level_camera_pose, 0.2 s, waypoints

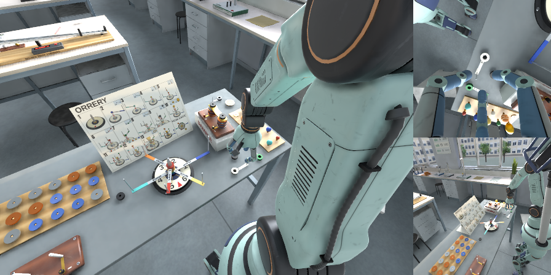R 138 560 372, 1 100 -1, -45 1 89, 43, tips 0 -30 147, 25 15 146, -26 15 147. Base. Camera 1540, 0 78 63, 100 0 0
R535640343501600499455501589043t500500500i500500500m500500500 B500500500

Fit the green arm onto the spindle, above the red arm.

R546646350502600500456501590043t500501500i500499501
